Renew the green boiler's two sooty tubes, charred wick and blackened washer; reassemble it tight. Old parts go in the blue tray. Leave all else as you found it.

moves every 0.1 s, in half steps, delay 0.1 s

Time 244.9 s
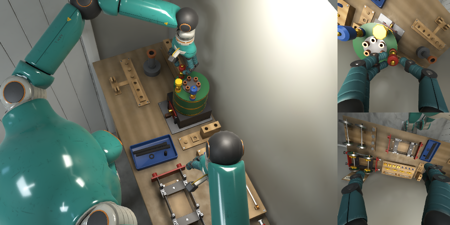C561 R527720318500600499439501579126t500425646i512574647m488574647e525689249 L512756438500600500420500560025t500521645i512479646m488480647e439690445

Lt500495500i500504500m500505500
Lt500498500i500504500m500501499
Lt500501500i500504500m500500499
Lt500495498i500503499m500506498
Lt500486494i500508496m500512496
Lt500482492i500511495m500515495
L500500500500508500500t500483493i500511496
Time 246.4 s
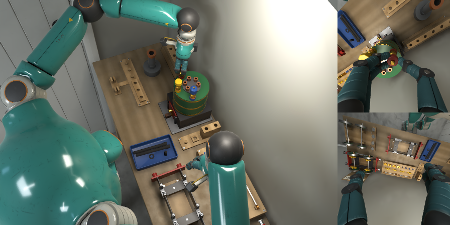C561 R527720318500600499439501579126t500425646i512574647m488574647e525689249 L513756438499600500534501594014t500516645i512485646m488485646e439695447

L500500497498618501500
L500500497498618501500
L500500497498620501500
L499502498498620501500
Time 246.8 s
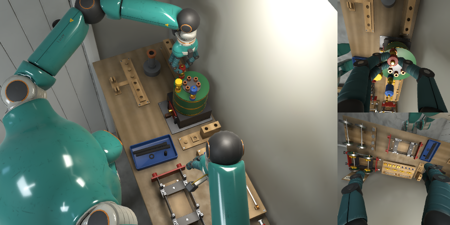C561 R527720318500600499439501579126t500425646i512574647m488574647e525689249 L513756438500600500595500533014t500516645i512485646m488485646e440698448

L498502497498620501500
L498500497498620501500
L498502497498620501500e500506503
L498502497498618501500
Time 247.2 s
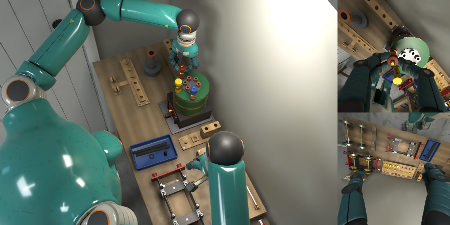C561 R527720317500600499439501579126t500425646i512574647m488574647e525689249 L513756438500600501584500446014t500516645i512485646m488485646e440701449

L497502500498618501500
L497502500498620501500
L497502500498620501500
L497502500498618501500
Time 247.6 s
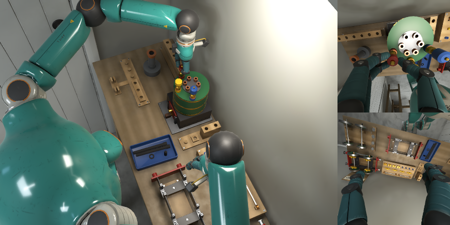C561 R527720317500600499439501579126t500425646i512574647m488574647e525689249 L513756437500600501510501401014t500516645i512484646m488485646e439703450

L497502500497620500500
L497502500498612501500
L500502500498570501500
L500502500498524501500
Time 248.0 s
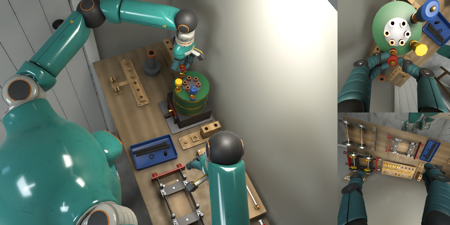C561 R527720318500600499439501579126t500425646i512574647m488574647e525689249 L512756438501600500430501428014t500516645i512484646m488484647e439706451

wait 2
Lt500489496i500509497m500510497
Lt500499500i500501500m500501500
Lt500501500i500499500m500499500
Lt500502500i500497500m500497500
Lt500503500i500497500
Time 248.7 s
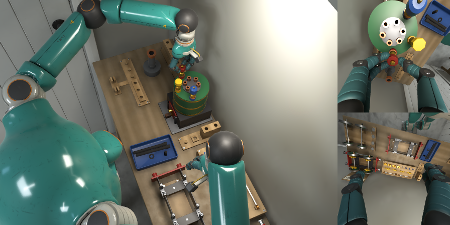C561 R527720317500600499439501579126t500425646i512574647m488574647e525689249 L512756438500600500423500436018t500518645i512483646m488482647e439706451

hold
Lm500499500
hold
L502498499500474500500e500490497
L502498499502426499500
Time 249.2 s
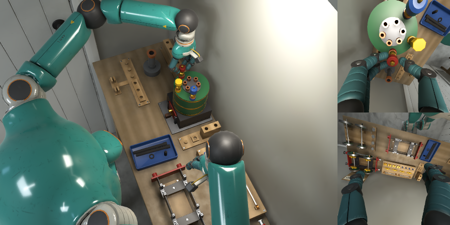C561 R527720317500600499439501579126t500425646i512574647m488574647e525689249 L512756437500600500423500436023t500520645i512480646m488481647e439706451

L502498499502392499500
L502500499502382499500t500501500
L503500500502382499500
L501500502500382500500
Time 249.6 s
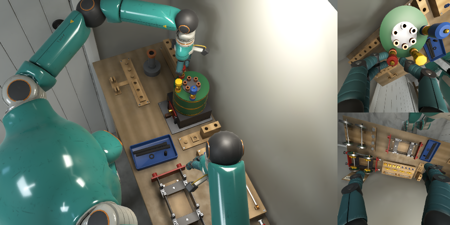C561 R527720317500600499439501579126t500425646i512574647m488574647e525689249 L512756437501600500482500402023t500520645i512480646m488480647e439704450

L501500502500380500500e502486493
L501500502503380500500
L501500502503380500500i500499500
L501504502502382499500
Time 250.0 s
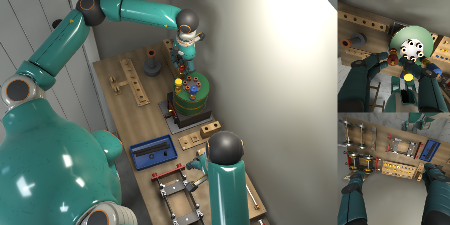C561 R527720317500600499439501579126t500425646i512574647m488574647e525689249 L513756437500600500566500425024t500521645i512480646m488480647e439701449

L501500502502382499500
L500498500502382499500e501482494
L500500500502382499500
L500500503502380499500
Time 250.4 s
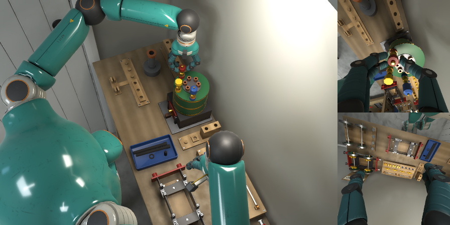C561 R527720318500600499439501579126t500425646i512574647m488574647e525689249 L513756438500600500600500504024t500521645i512479647m488480647e440699448

L498500504500380500500
L498498501500380500500
L498500501502382499500e499482493
L500500500502382499500
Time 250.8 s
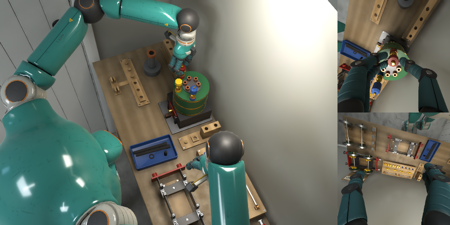C561 R527720318500600499439501579126t500425646i512574647m488574647e525689249 L513756438500600500558500581024t500521645i512479647m488480647e439697447

L498500501502382499500
L497502500500380500500
L497498500502382499500
L499498498502380499500e500478490
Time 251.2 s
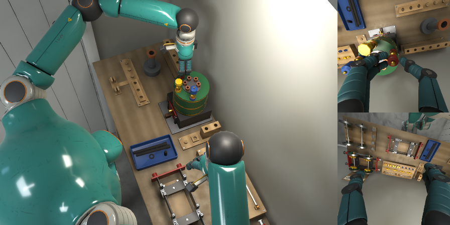C561 R527720317500600499439501579126t500425646i512574647m488574647e525689249 L512756438500600500473500596024t500521645i512479647m488480647e439693446

L500498500500406500500t500495500i500505500m500506499
L500500500500456500500
Lt500495500i500505500m500506500
Lt500500499i500505500m500500499
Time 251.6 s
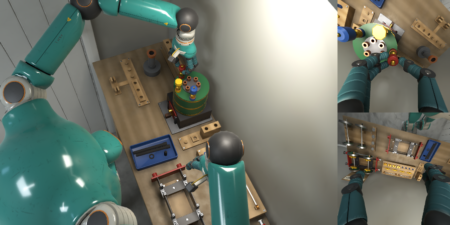C561 R527720317500600499439501579126t500425646i512574647m488574647e525689249 L512756438500600500421500561019t500519646i512482647m488483647e439690445

L500502500500500500500t500494498i500504499m500504499
Lt500485494i500510496m500511496
Lt500479491i500514494m500516494
Lt500483493i500511495m500513495
L500500500500528500500i500512495
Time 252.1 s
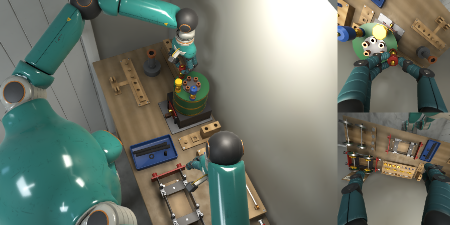C561 R526720317500600499439501579126t500425646i512574647m488574647e525689249 L512756438500600500420500561015t500517645i512485646m488485646e439690445

L500500500498574501500
L501500502498606501500t500483493m500513495
L503500500498618501500t500482492i500513495m500514494
L502500499498620501500t500481492m500515494
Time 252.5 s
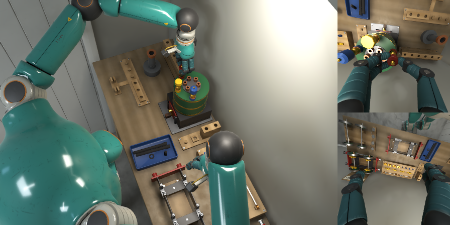C561 R527720318500600499439501579126t500425646i512574647m488574647e525689249 L512756438500600500467500594015t500517645i512485646m488485646e439692446

L502500499498620501500t500480491i500514494m500516494
L502500499498620501500t500478490i500516494m500517493
L500500497500618500500t500477489i500517493m500518492
L500500497500618500500e500508503
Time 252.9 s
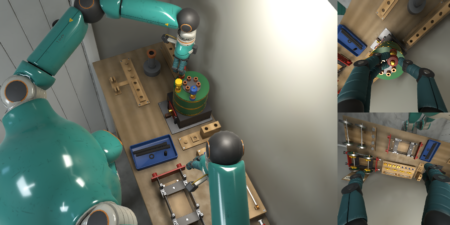C561 R527720318500600499439501579126t500425646i512574647m488574647e525689249 L513756438500600500554500584014t500516645i512485646m488485646e439696447

L500500497498620501500
L500500497498620501500
L499500496498620501500
L499500496498620501500
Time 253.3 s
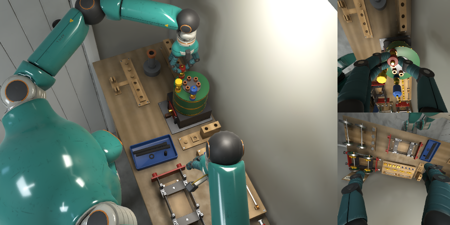C561 R527720317500600499439501579126t500425646i512574647m488574647e525689249 L513756438500600501599500511014t500516645i512485646m488485646e440699448

L498500497498620501500
L498500497498620501500
L498500497498618501500
L498500497498618501500e500504503
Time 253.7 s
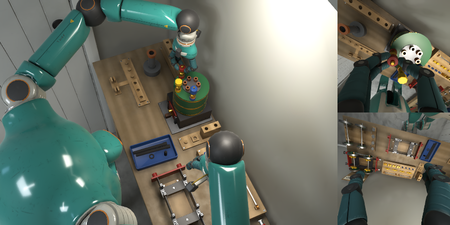C561 R527720318500600499439501579126t500425646i512574647m488574647e525689249 L513756437500600500570500429014t500516645i512485646m488485646e440702449

L496500498498618501500
L496500498498618501500
L497500500498620501500
L497500500498620501500
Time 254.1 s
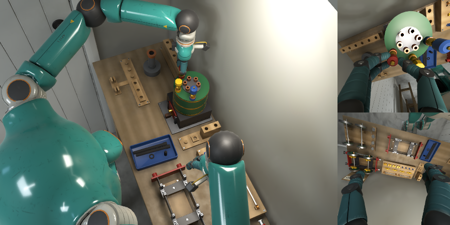C561 R527720318500600499439501579126t500425646i512574647m488574647e525689249 L513756437500600500488500401014t500516645i512485646m488485646e439704450

L497500500498620501500
L497502500498594501500
L499500498500544500500
L500500500
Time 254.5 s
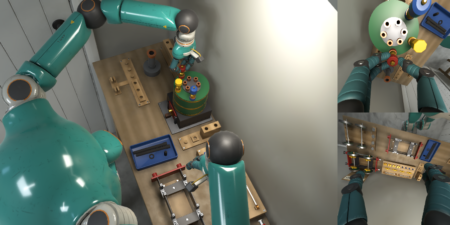C561 R527720318500600499439501579126t500425646i512574647m488574647e525689249 L512756437500600500426500433014t500516645i512485646m488485646e439706451

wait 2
Lt500489496i500509497m500510497
Lt500501500i500501500m500501500
Lt500501500i500499500m500499500
Lt500502500i500497500m500497500
L499502498t500502500i500497500
Lm500498500
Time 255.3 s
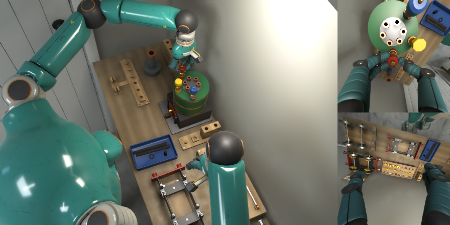C561 R527720317500600499439501579126t500425646i512574647m488574647e525689249 L512756437500600500423501436019t500518645i512483647m488482647e439706451

hold
Lm500499499
L500500500500474500500
L500500500500428500500
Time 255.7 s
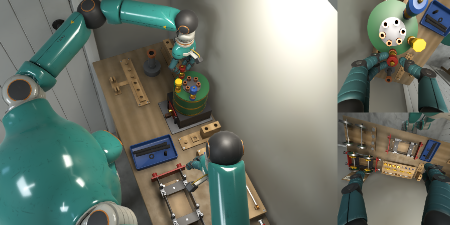C561 R527720317500600499439501579126t500425646i512574647m488574647e525689249 L512757437500600500425500434022t500520645i512481647m488480646e439706451

L502498499502394499500e499486496
L503498500502384499500
L503500500502382499500
L502502499500382500500
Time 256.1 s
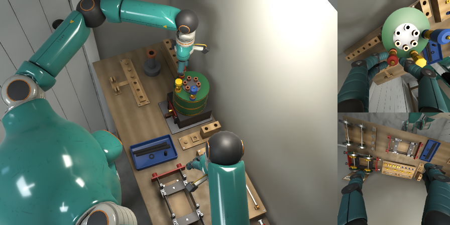C561 R527720317500600499439501579126t500425646i512574647m488574647e525689249 L512756437500600500493500400023t500520645i512481647m488480646e439704450

L503500500502382499500t500501500m500500501
L501498502502382499500e501482494
L501500502502382499500i500499500
L501498502502382499500
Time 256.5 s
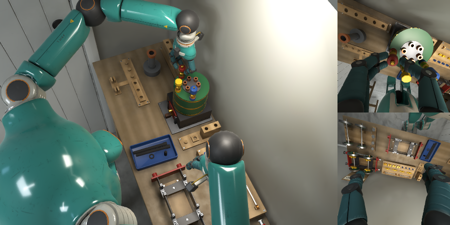C561 R527720317500600499439501579126t500425646i512574647m488574647e525689249 L513756437500600500573500432024t500521645i512480647m488480647e439702449

L501502502500382500500
L500500503500382500500t500501500
L500500503503382500500
L498498501503382500500e501482494
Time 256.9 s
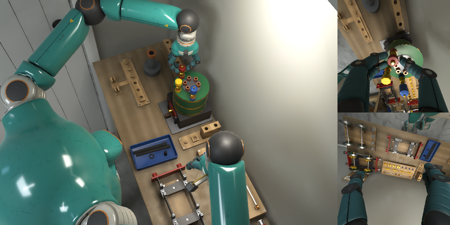C561 R527720318500600499439501579126t500425646i512574647m488574647e525689249 L513756438500600500599500514025t500521646i512480647m488480647e439700448

L498500501502382499500
L498500501502382499500
L498498501502382499500
L498498501500382500500
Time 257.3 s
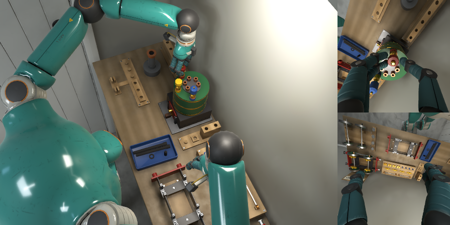C561 R527720318500600499439501579126t500425646i512574647m488574647e525689249 L513756438500600500551500586025t500522646i512480647m488480647e439697448

L498500501500382500500e498480491
L498500501502380499500
L499500498502408499500t500495500i500505500m500505500
L500502500500456500500
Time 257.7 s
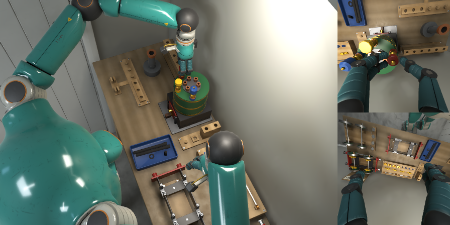C561 R527720317500600499439501579126t500425646i512574647m488574647e525689249 L512756438500600500467500594025t500522646i512480647m488480647e439693446

Lt500495500i500505500m500506500
Lt500500499i500506500m500501500
Lt500495498i500504498m500505498
Lt500486494i500510495m500511495
L498500501t500477490i500515493m500517493
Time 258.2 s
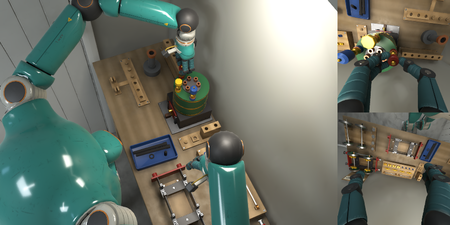C561 R527720317500600499439501579126t500425646i512574647m488574647e525689249 L512756438500600499457500590017t500518645i512485647m488484647e439692446

Lt500477489i500517493m500518493
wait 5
L499496498
hold
hold
L500498500500546500500
L500498500500590500500
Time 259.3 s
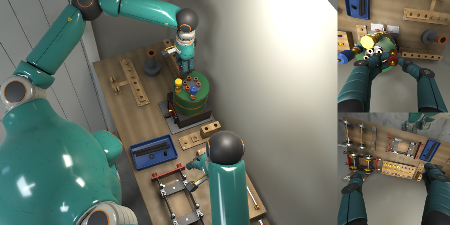C561 R527720318500600499439501579126t500425646i512574647m488574647e525689249 L512757438500600499457501590014t500516645i512485646m488485646e439692446

L500498500498606501500
L502498499498608501500
L500498497500608500500
L500498497500608500500
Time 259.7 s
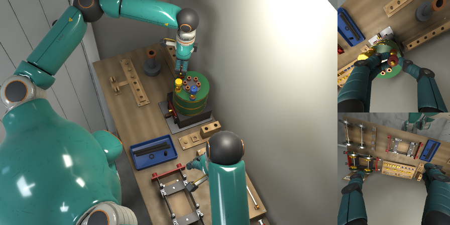C561 R527720318500600499439501579126t500425646i512574647m488574647e525689249 L513757438500600499529501596014t500516645i512485646m488485646e439696447

L500498497498610501500
L500498497498608501500
L499498496498608501500
L499498496500610500500e501504502
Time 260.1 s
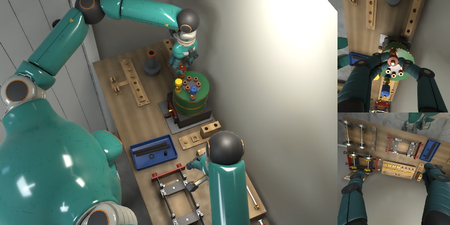C561 R527720318500600499439501579126t500425646i512574647m488574647e525689249 L513757438500600500590500544014t500516645i512485646m488485647e439699448

L499498496498608501500
L498498497498608501500
L498498497498608501500
L498498497498608501500
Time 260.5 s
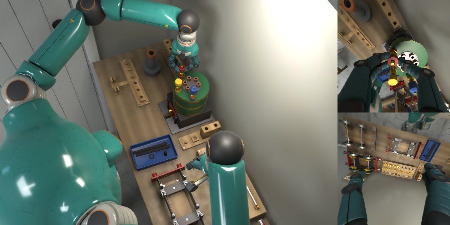C561 R527720318500600499439501579126t500425646i512574647m488574647e525689249 L513757438500600500594500465014t500516645i512485646m488485647e440701449

L498498497497608500500
L498498497497610500500
L498498497498610501500
L498498497500604500500
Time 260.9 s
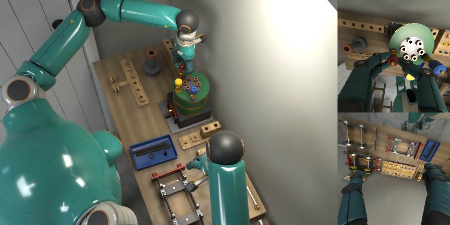C561 R527720318500600499439501579126t500425646i512574647m488574647e525689249 L513757437500600500538500408014t500516645i512485646m488485647e439703450

L496498498500582500500
L496498498498558501500e498498501
L499498498498548501500
L499498498498546501500
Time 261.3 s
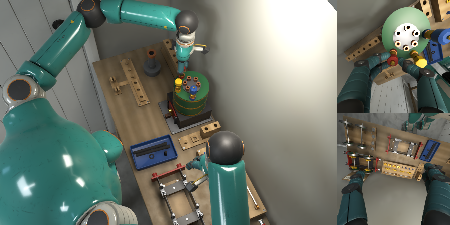C561 R527720318500600499439501579126t500425646i512574647m488574647e525689249 L513757437500600500477501403014t500516645i512485646m488485647e439705450

L499498498498546501500
L499498498500546500500
L496498498500546500500
L497498500498546501500
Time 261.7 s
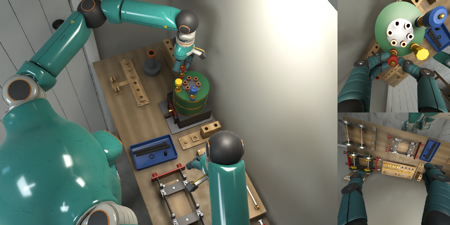C561 R527720318500600499439501579126t500425646i512574647m488574647e525689249 L512757437500600500445501417014t500516645i512485646m488485647e439705451

L497498500498548501500
L497498500498546501500
L497498500500534500500
L499498498500522500500
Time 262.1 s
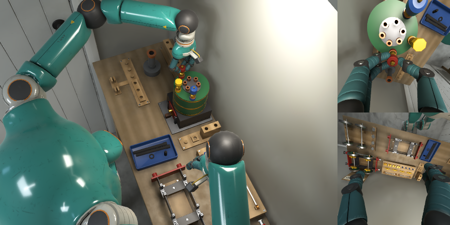C561 R527720318500600499439501579126t500425646i512574647m488574647e525689249 L512757437500600500420500440014t500516645i512484646m488485647e439706451

L500500500500494500500
Lt500480491i500518492m500518492
hold
hold
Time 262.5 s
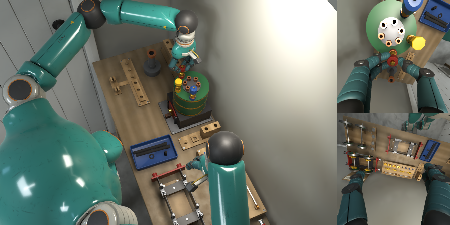C561 R527720317500600499439501579126t500425646i512574647m488574647e525689249 L512757438500600500419501442014t500516645i512485646m488485647e439707451

hold
Lt500487495i500511496m500511496
Lt500498499i500502499m500502499
Lt500501500i500499500m500499500
Lt500502500i500498500m500498500
Lt500503500i500497500m500497500
Lt500505500i500495500m500494500
Lt500505500i500495500m500494500
hold
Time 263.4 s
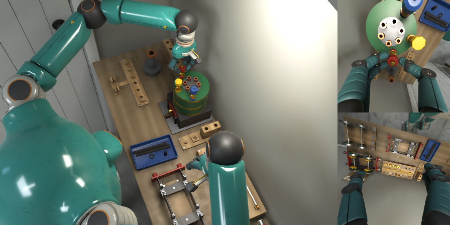C561 R527720318500600499439501579126t500425646i512574647m488574647e525689249 L512757438500600500419500442023t500520645i512480646m488480647e439707451

Lm500499500
hold
L500490500
L500470500
